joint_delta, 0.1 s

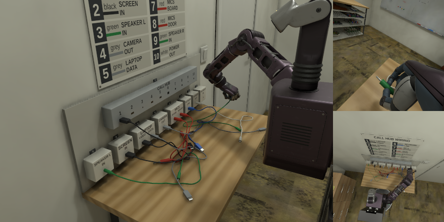R joints -52 145 -6 77 -51 79 -4, 397 -494 941, 5 -31 -95, -99 -13 0, 1, tips 15 29 90, 16 48 91, 5 37 53, -9 36 47, -18 35 43. Torso joints 621. Base. Camera 11 706 1422, 51 -77 -40, -84 -53 -5

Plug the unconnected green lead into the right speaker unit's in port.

R526468499535384439448499t502510496i501490494m500500500r500499500l501499500 B500500500
